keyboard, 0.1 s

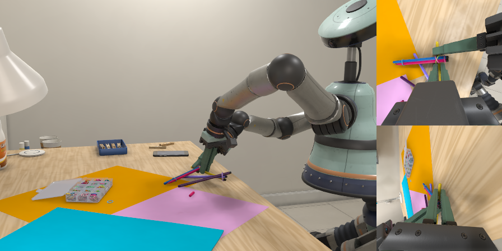R 30 388 1404, -65 62 -44, 48 78 39, 7. L 54 383 1366, -23 92 30, 79 0 61, 7. Camera 417, 0 17 98, 100 0 0

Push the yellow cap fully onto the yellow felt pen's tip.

R> x7 L> x7
